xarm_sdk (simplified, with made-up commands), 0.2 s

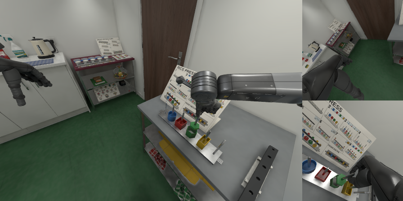R 445 -273 182, 1 -1 -100, 50 -86 2, 0, tips 15 36 125, 16 57 126, 7 45 65, -10 42 58, -21 41 52. L 473 371 323, 0 0 -100, -100 0 0, 96, tips 15 12 123, 21 -106 124, 4 -106 125, -13 -107 122, -28 -104 102. Base. Head -6 33. Camera 133 -7 528, 78 -8 -62, -10 -100 1
right.set_servo_cartesian([445.2, -273.5, 182.3, 179.1, -0.2, 30.1])
right.set_gripper_position(0)
right.move_thumb(14.8, 36.2, 124.7)
right.move_index(15.9, 56.8, 125.7)
right.move_middle(6.8, 44.7, 64.8)
right.move_ring(-10.0, 41.8, 57.7)
right.move_little(-21.5, 41.4, 52.0)
left.set_servo_cartesian([472.5, 371.0, 323.5, 179.9, -0.1, -90.0])
left.set_gripper_position(850)
left.move_thumb(15.1, 12.0, 123.1)
left.move_index(21.1, -105.7, 124.2)
left.move_middle(4.0, -106.2, 125.3)
left.move_ring(-12.5, -106.9, 121.5)
left.move_little(-28.1, -104.4, 102.2)
base.move(0.0, 0.0, 0.0)
head.move(-5.6, 32.5)

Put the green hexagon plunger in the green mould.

right.set_servo_cartesian([446.7, -270.2, 162.4, 179.5, -0.6, 29.7])
right.move_thumb(15.9, 43.2, 122.1)
right.move_index(16.9, 49.3, 123.3)
right.move_middle(6.8, 44.8, 64.7)
right.move_ring(-10.0, 42.0, 57.5)
right.move_little(-21.1, 41.5, 51.9)
left.set_servo_cartesian([472.7, 370.9, 323.2, 179.9, 0.0, -90.0])
